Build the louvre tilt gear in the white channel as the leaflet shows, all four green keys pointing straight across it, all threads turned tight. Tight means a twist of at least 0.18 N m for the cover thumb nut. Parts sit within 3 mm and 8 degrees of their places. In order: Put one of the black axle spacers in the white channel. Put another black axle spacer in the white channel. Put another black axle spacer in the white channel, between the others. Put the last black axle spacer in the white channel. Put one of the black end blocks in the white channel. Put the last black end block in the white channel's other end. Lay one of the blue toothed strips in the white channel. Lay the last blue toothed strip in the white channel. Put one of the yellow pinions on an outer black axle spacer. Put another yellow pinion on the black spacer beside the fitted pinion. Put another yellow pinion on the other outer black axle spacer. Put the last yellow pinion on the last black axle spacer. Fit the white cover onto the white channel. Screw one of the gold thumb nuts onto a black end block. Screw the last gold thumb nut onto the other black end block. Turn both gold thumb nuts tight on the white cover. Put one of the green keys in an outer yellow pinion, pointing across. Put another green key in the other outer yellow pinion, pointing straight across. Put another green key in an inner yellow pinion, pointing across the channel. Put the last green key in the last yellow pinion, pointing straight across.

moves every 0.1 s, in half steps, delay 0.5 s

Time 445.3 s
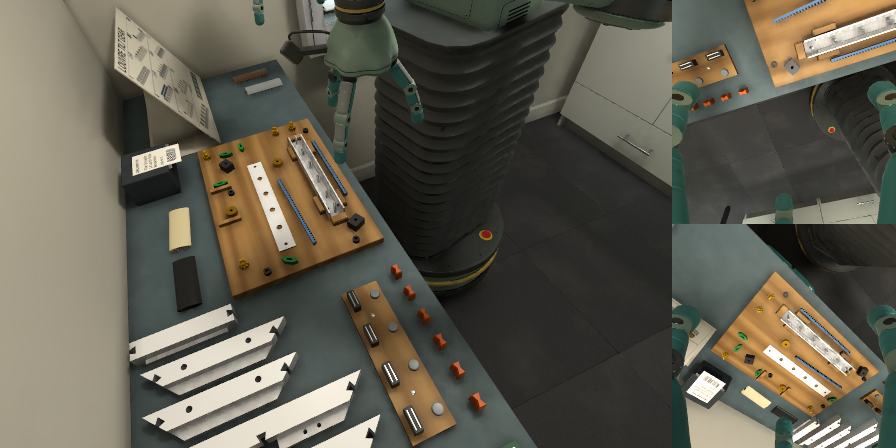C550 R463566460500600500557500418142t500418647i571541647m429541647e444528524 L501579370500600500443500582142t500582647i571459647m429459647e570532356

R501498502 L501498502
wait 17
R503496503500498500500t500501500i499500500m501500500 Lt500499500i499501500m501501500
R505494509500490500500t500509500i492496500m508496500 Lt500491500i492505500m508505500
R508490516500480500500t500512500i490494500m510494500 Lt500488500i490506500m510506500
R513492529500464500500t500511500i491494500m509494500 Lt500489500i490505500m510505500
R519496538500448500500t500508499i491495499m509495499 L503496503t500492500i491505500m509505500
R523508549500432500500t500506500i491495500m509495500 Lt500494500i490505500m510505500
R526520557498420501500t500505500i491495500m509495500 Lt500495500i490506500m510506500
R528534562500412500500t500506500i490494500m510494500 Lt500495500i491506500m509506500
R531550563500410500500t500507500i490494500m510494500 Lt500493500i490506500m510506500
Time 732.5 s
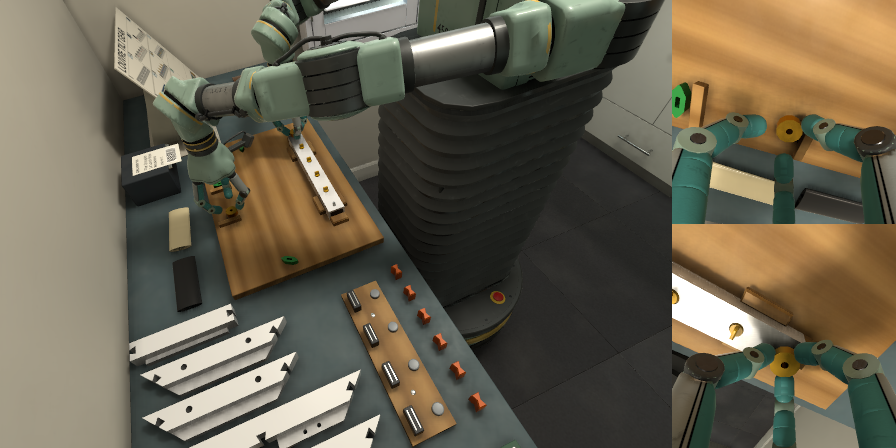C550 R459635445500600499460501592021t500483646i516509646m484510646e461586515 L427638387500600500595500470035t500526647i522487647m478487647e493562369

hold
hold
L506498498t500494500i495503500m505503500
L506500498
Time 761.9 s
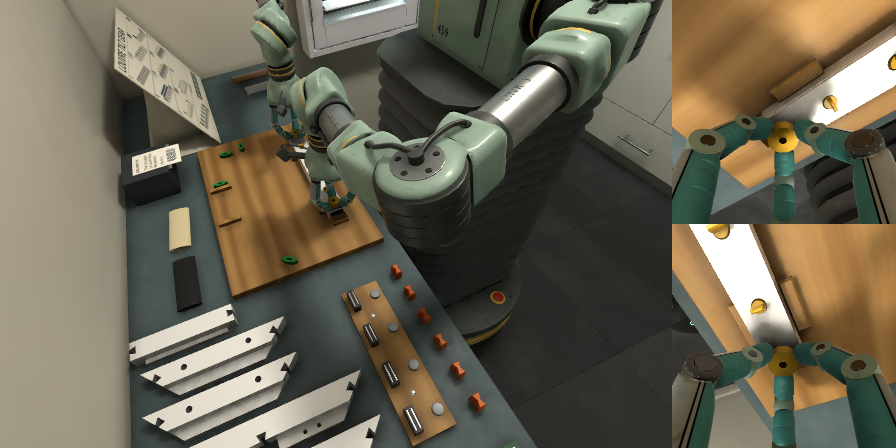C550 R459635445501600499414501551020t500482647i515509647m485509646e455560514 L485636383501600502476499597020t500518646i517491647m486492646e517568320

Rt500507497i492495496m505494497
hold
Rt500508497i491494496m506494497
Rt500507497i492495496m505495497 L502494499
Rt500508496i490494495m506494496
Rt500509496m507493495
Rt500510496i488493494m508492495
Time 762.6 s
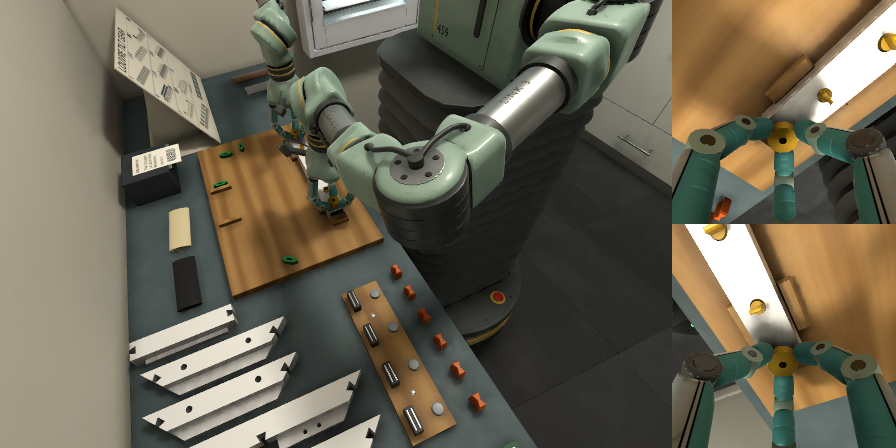C550 R459635445501600499415501552021t500481647i516509647m485509646e455560514 L485635383502600502486499599020t500518646i517491647m485492647e517569320

hold
L502496499
hold
Rt500505498i494496497m504496498 Lt500497499i496503498m504501498
Rt500499500i500499500m501500500 Lt500501500i500501500m501500500
Rt500498500i501501500m499501500 Lt500502500i501499500m499499500
Rt500497500i502501500m497501500 Lt500503500i502499500m498498500
R504498499t500497500i503502500m496501500 Lt500503500i503498500m497498500
Rt500496500i505503500m495502500 Lt500504500i504497500m494496500
Ri504503499 Li503498500m495497500
Ri502502499 Lt500502500
hold
Rm499501500
R502496499500486500500 L503498501500486500500
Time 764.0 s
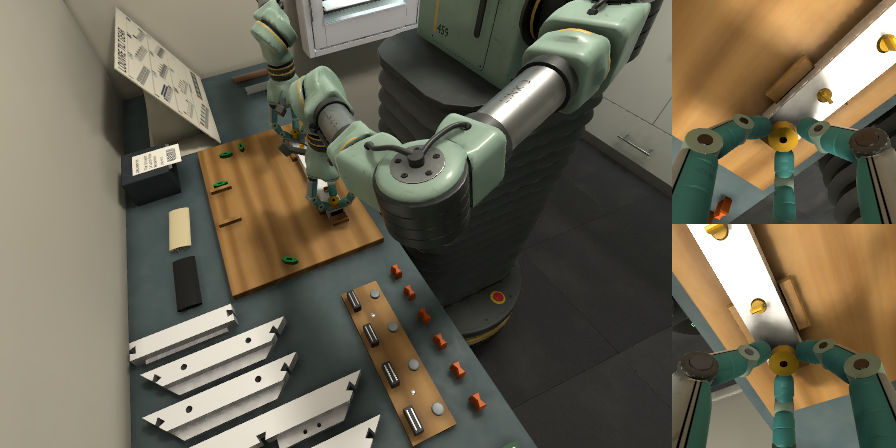C550 R459635445501600499415501552026t500478647i518510647m482510646e455560514 L485635383502600502486499599026t500522647i519490647m483490647e517569320

R502496499500460500500 L502498499500460500500
R502496499500426500500 L502498499500426500500
R502498499500396500500 L502498499500392500500
R502498499501374502500 L504498499500370500500
R502498499501362502500e501524497 L504496499500358500500
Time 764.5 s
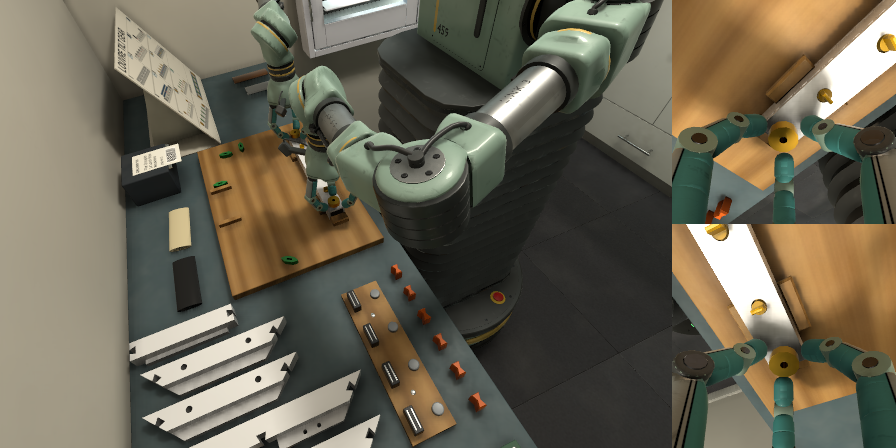C550 R459635445501600499415501552034t500475647i522513646m479512646e455560514 L485635383502600502486499599034t500525647i522488647m478488647e517569320

R504496499500356500500 L504496500500354500500
R504496499500354500500 L503496501500352500500
R502496499500354500500 L503498501500350500500
R502498499500354500500 L502498499500350500500
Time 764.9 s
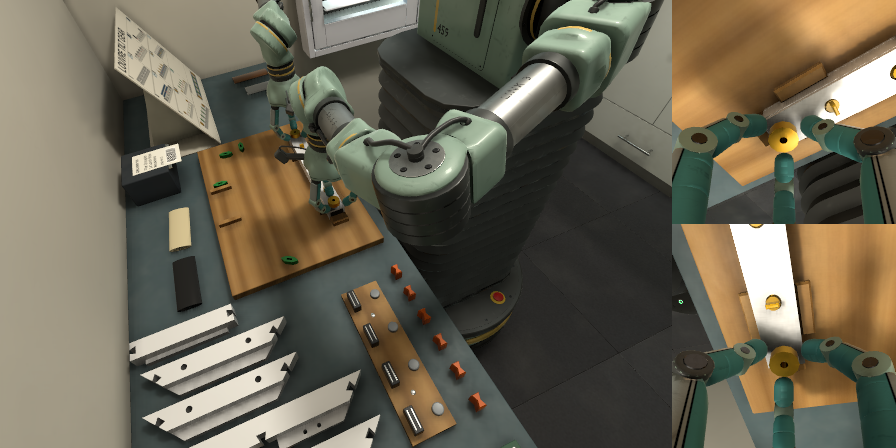C550 R459635445501600499405502530034t500475647i522513646m478512646e455561514 L485635383501600502463499593034t500525647i522488647m478487647e516567320

R502498499500354500500 L502498499500350500500
R503498501501354502500 L502498499500350500500e490472508
R502496499501354502500 L502498499500350500500
R504498500501354502500 L504498500500350500500
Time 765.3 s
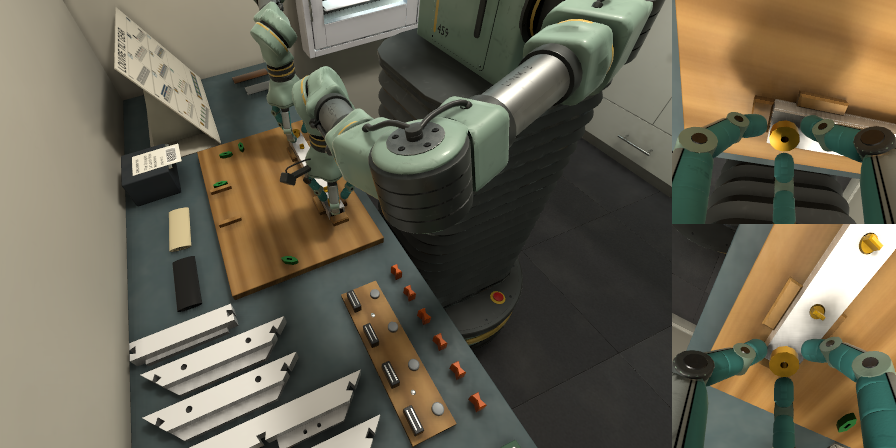C550 R459635445501600500414501449034t500475647i522513646m478512646e455564514 L485635383500600502405499532034t500525647i522488647m478487647e515561320

R504496499500354500500e506528498 L503496501500350500500
R504498499502354499500 L503496501500350500500
R502498499502354499500 L502496499500350500500
R502498499500354500500 L502498499500350500500
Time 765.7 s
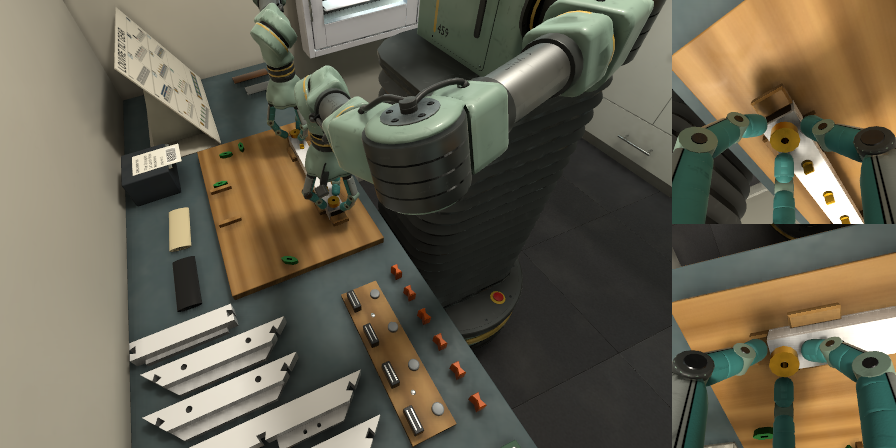C550 R459635445501600501468501405034t500475647i522513646m478512646e456567514 L485635383498600501408499462034t500525647i522488647m478487647e514556321

R502498499500354500500 L502498499500352500500e489472517
R503496501501354502500 L502498499500352500500
R503498501501354502500 L502498499500350500500
R502496499500354500500e508530503 L504498499500350500500
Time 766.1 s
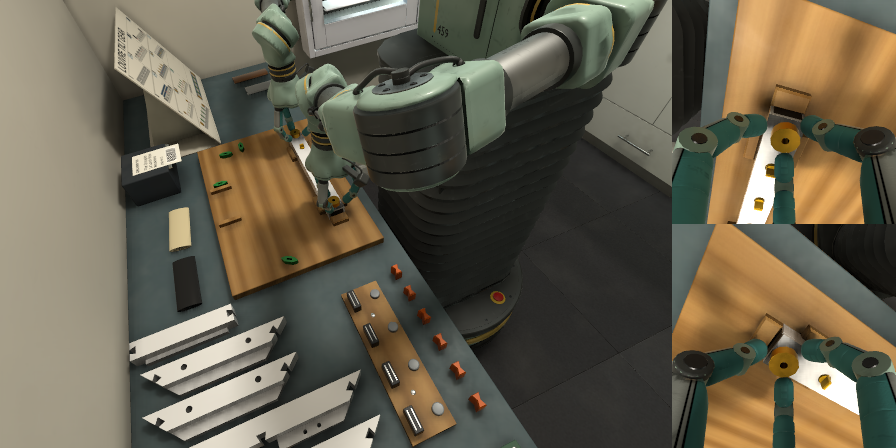C550 R459635445500600501554501416034t500475647i522513646m478512646e456571514 L485635383498600499475499403034t500525647i522488647m478487647e512550324

R504498499500354500500 L502498499500350500500
R502498499500352500500 L502498499500350500500
R504496499500352500500 L502496499500350500500
R502496499500354500500 L502496499500352500500
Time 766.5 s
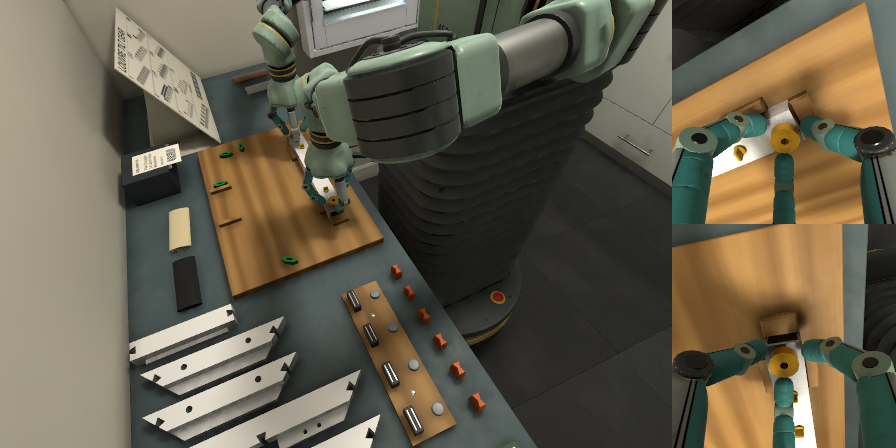C550 R459635445499600501598501480034t500475647i522513646m478512646e457574515 L485635383499600498553499415034t500525647i522488647m478487647e510545327

R502496499500364500500 L504496499501352502500e497474514
R502498499500380500500 L501498497501350502500
R502498499500410500500 L504498499500360500500
R502498499500446500500 L502498499500378500500
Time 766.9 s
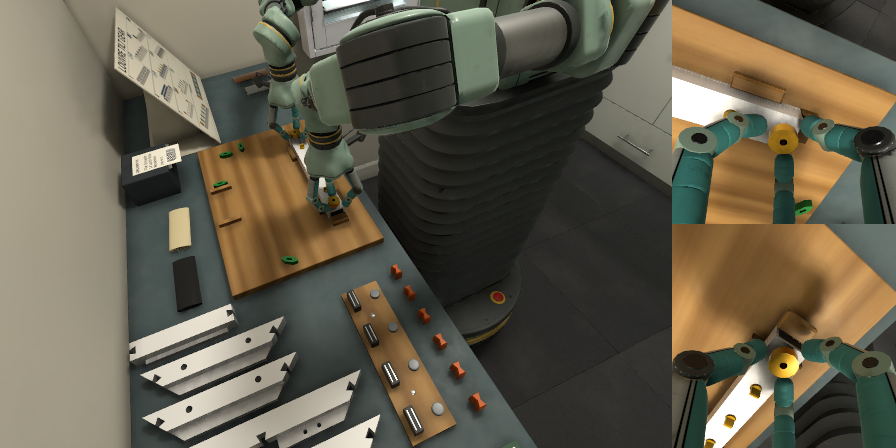C550 R459635445499600500583501556034t500475647i522513646m478512646e459578515 L485635383501600498598499481034t500525647i522488647m478487647e509539330

L502498499500410500500
L502498499500446500500
L502498499500474500500
L504498499
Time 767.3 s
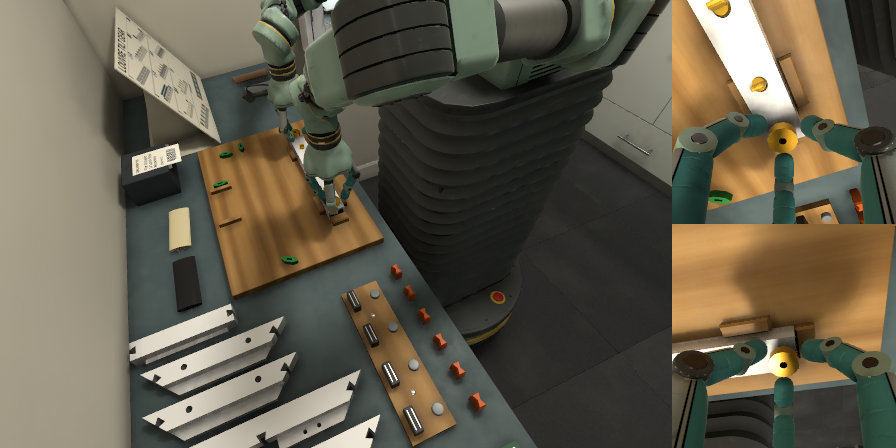C550 R459635445500600499521501598034t500475647i522513646m478512646e460582516 L485635383502600499581499559034t500525647i522488647m478487647e508534333

hold
hold
hold
hold
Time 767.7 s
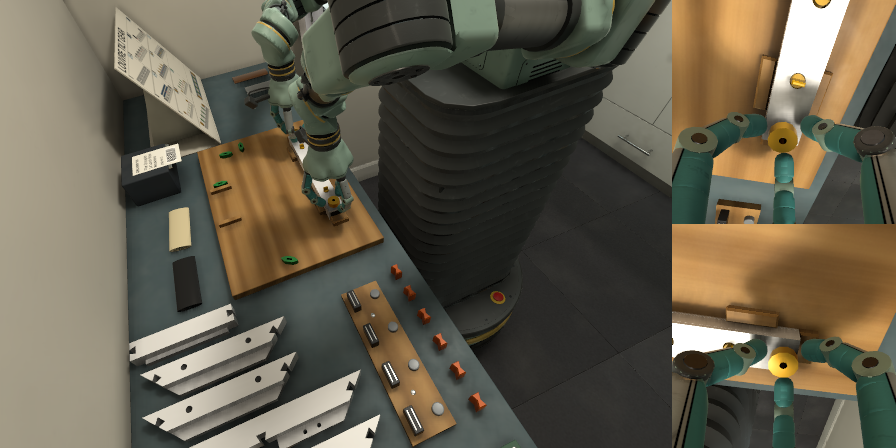C550 R459635445500600499498501600034t500475647i522513646m478512646e460583516 L485635383502600500540499592034t500525647i522488647m478487647e508530335

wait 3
Rt500506500i496498500m504498500 Lt500495500i495503500m505503500
hold
Rt500506500i496498500 Lt500495500i494503500m505503500
Rt500506500i496497500m504498500 Lt500495500i494503500m505503500
Rt500501499i496497500m504498500 Lt500495500i499500499m505503500
Rt500500499i496497500m504498500 Lt500500499m506503500
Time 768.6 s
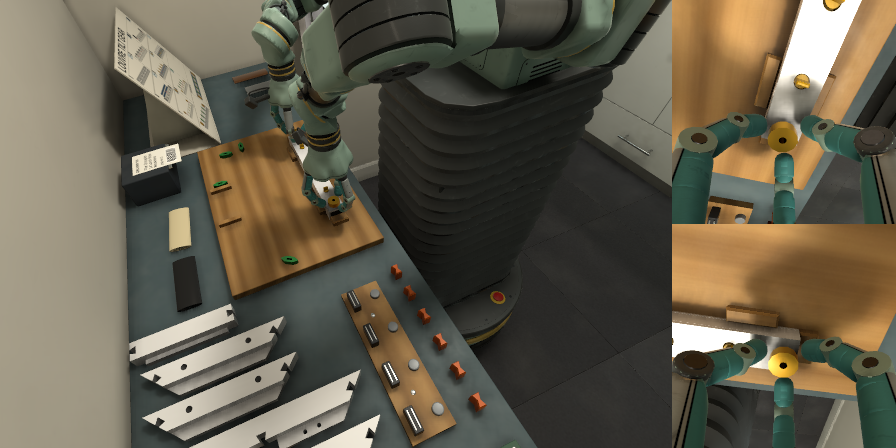C550 R459635445500600499498501600034t500475647i522513646m478512646e460583516 L485635383502600501533499594034t500525647i522488647m478487647e508530335

Rt500503499i499500500m501499500 Lt500497498i493504497m505503497
Rt500507498i496498498m505497498 Lt500493497i488507495m508505495
Rt500511496i492495495m509495495
Rt500512495i489494494m511493494
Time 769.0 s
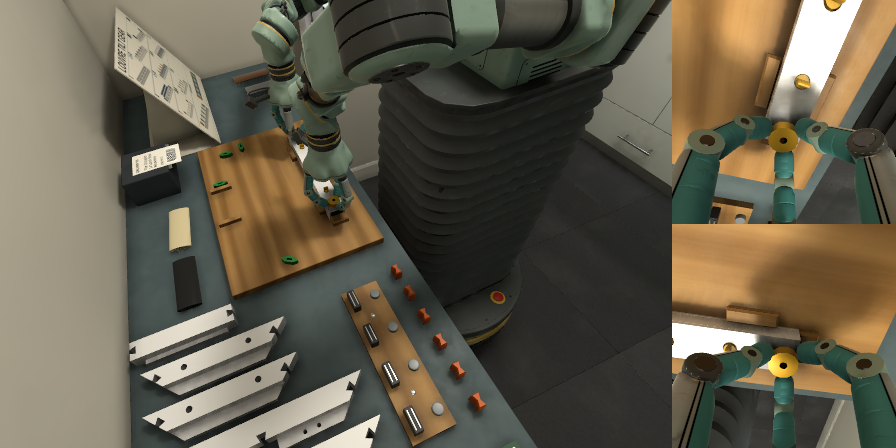C550 R459635445500600499498501600025t500481647i518511646m482511646e460583516 L485635383502600501533499594024t500520647i518490648m483490647e508530335

R504498500501514502500 L504498500501514502500t500493497i490505496m508504496
R504496500501540502500t500510496i490494495e499504498 L504498500501540502500
R504496500500574500500t500509497i492495496m508494496 L504498499500574500500
R502496499500606500500t500507497i493496497m507495497 L504498499500608500500
R502496499500628500500 L504498499500630500500
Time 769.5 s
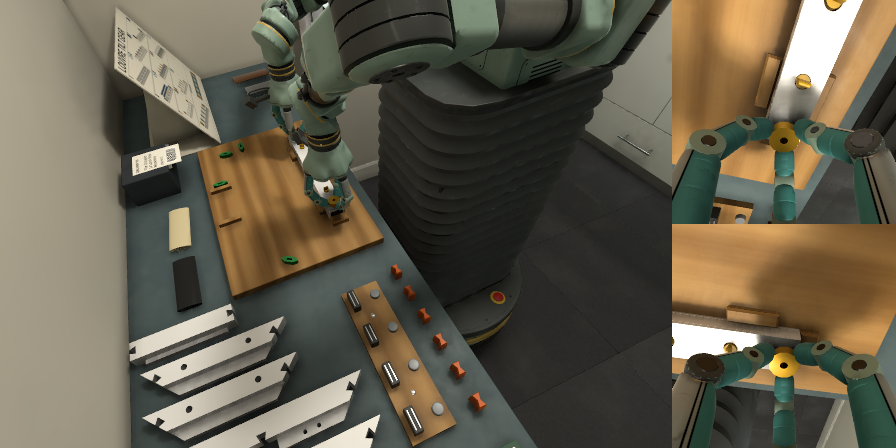C550 R459635445500600499498501600021t500482647i515509646m484510647e460583515 L485635383502600501533499594021t500518647i517491647m485492647e508530335

R502498499500640500500t500508496m507495496 L504500499500642500500
R504498499500644500500 L504500499500646500500i491507495
R504498499500646500500 L504498499498648501500m510504495
R504496499500646500500 L504498499500650500500t500493497i489508495m511505495
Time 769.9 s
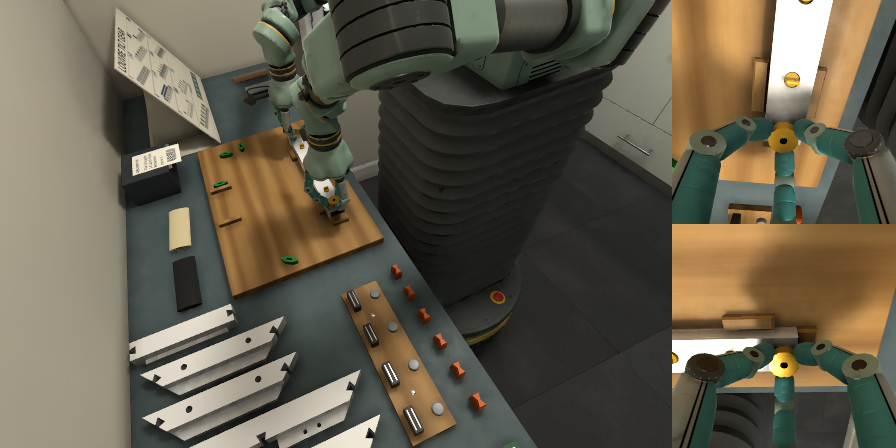C550 R459635445500600499522501598020t500482647i516509646m484510646e460583515 L485635383502600500555499584021t500518647i516490647m484492647e508531334

R504496499500648500500t500509497i491495496m508493496 L504498499500650500500t500492496i489509494m512506494
R502496499501648502500t500510496i490494495m509493495 L502498499500650500500t500493497i490508495m511505495
R502496499500648500500e493482492 L502498499500648500500t500492497i488509494m512506494
R504498499500646500500m510493495 L504498499500648500500
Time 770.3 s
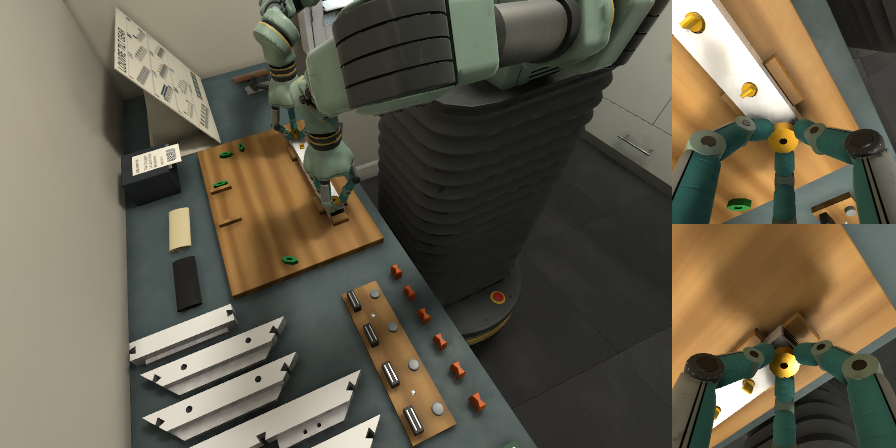C550 R459635445499600499582501557021t500482647i516509646m484510646e459579515 L485635383502600499597499522021t500518646i516490647m484492647e509536331

R504498499500646500500 L504498499500648500500
R502496499500646500500t500507497i493496496m506494496 L504498499501650502500t500491496m513506493
R502496499500648500500t500508497i492495496m507494496 L504498499501650502500e512542481
R502496499500648500500t500509496i491495495m509493495 L504498499501650502500
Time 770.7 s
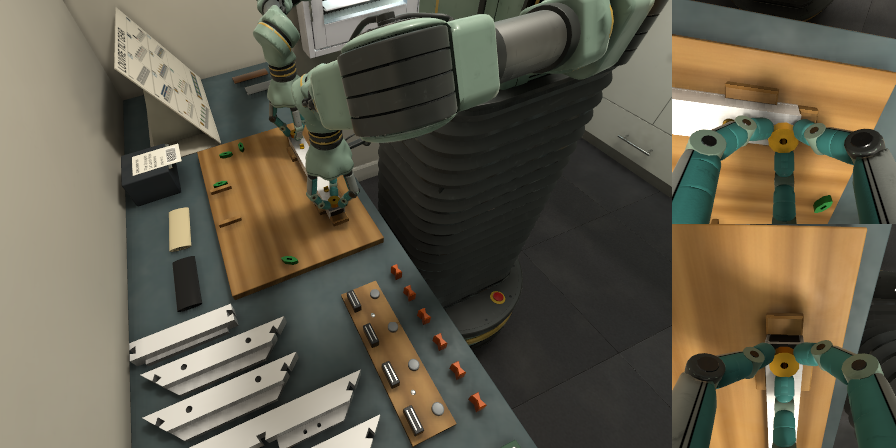C550 R459635445499600501598501480020t500483647i515509646m484510646e457574515 L485635383500600498583499444020t500517646i516491647m484491647e510541328

R502496499500648500500t500510496i489494495m510492495 L502498499498650501500
R502498499500646500500 L502498499498648501500
R502498499500646500500t500507497i493495496m506494497e497488497 L503498501500648500500
R502496499500646500500 L502498499500648500500
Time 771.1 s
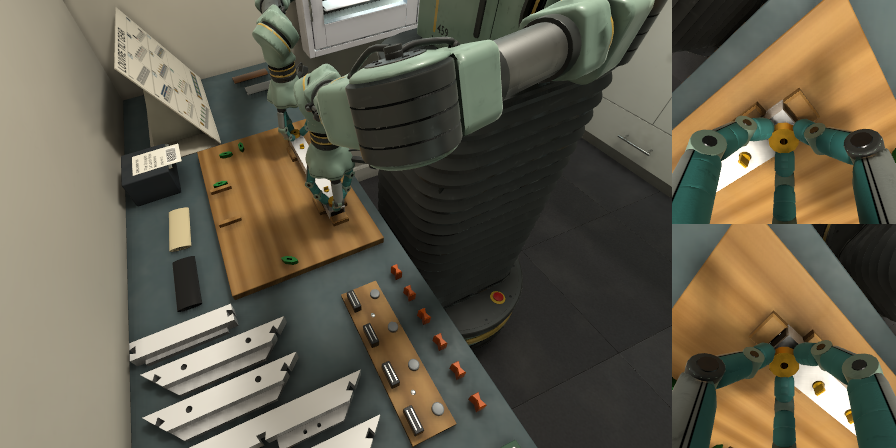C550 R459635445499600501554501416021t500483647i516509646m484510646e456571514 L485635383499600499516499401020t500518647i516491647m484492647e511547326

R502496499500648500500 L502498499500650500500t500492497i490507495m512505495
R502496499500648500500 L502498499500650500500t500491496i488508494m513505494e511544489
R503496501501648502500 L504498499500650500500
R503498501501648502500t500509497i490495496m508494496 L504498499501650502500
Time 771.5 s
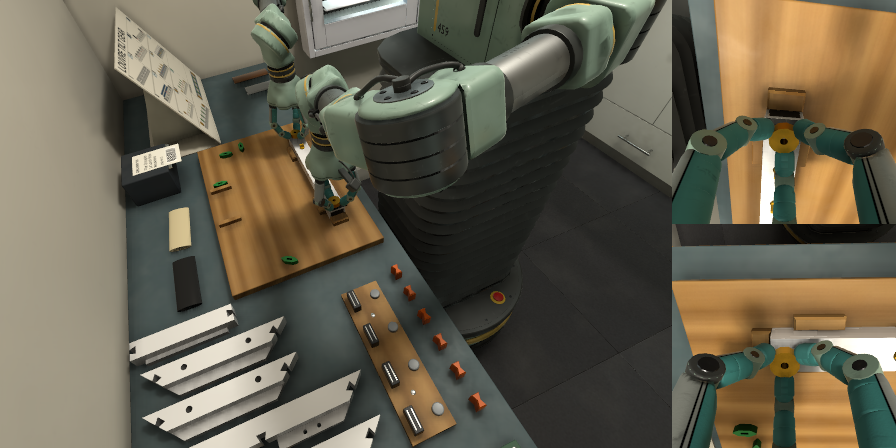C550 R459636445501600501476502403020t500483647i515509646m484510646e456567514 L485635383498600500439499420020t500518646i516491647m484492647e513552323

R503496501501646502500t500509496i489494495m509494495 L504498499501650502500
R503498501500636500500t500507497i491496496m506497497 L502498499500648500500
R502498499498620501500i490495495m506496497 L503498501500648500500
R502496499498590501500m506497497 L503498501500640500500
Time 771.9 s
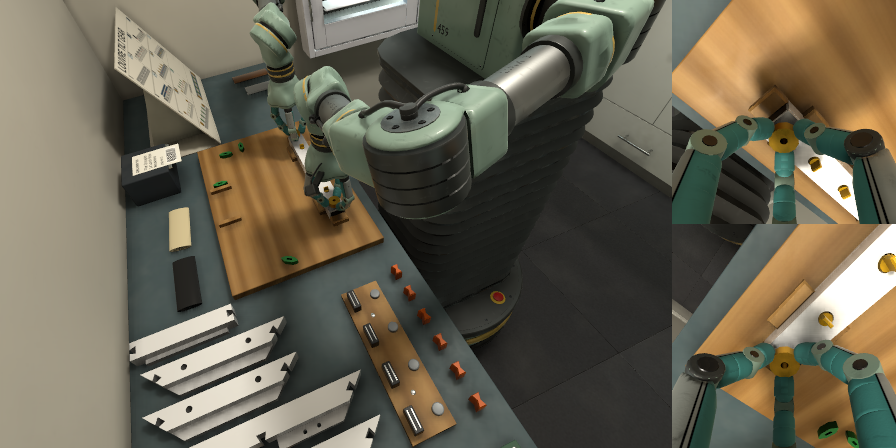C550 R459635445502600501419502441021t500483647i516509646m484510646e455564514 L485635383499600501402499480020t500518647i516491647m484492647e514558321

R503496501500554500500i489495495m507496497 L503498501500622500500
R503496501500526500500i491496496m506497497 L504498499500592500500t500492497i490506496m511505495
Ri490496495m507497497 L504498499500556500500t500494497i492505496m509504495
Lm509504496
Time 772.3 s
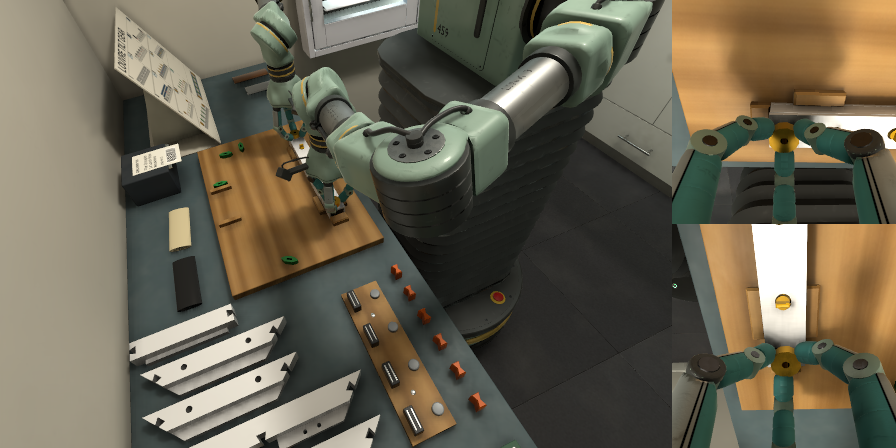C550 R459636445501600500401501516020t500483647i517509646m484509646e455561514 L485635383500600502418498557020t500518647i516491647m485492647e516564320

Rt500508497i489495495m508496497 Lt500492496i490506495m510504495
Rt500509496i488494494m509496496 Lt500493497i491505496m509503496
Ri487494494m509495496 Lt500492497i490506496m510504496
Lt500491497i489507495m511505495
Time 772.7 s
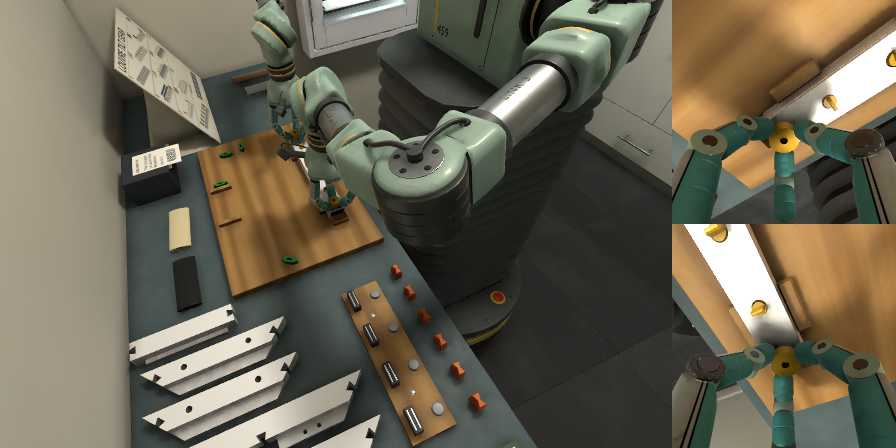C550 R459636445501600499415502553020t500483647i517509646m484509646e455560514 L485635383501600502478499598020t500518647i517491647m485492647e516568320

Rt500505498i493497497m505498498 Lt500496498i494503497m506502497
Rt500500501i499500500m500501500 Lt500500499i499500500m500500499
Rt500498500i501501500m499501500 Lt500502500i501499500m499499500
R502498499t500497500i502501500m497501500 Lt500503500i502499500m498499500
R502498499t500496499i503502500m497502500 Lt500503500i503498500m497498500
Rt500493499i505503500m495503500 Lt500505500i505497499m495497500
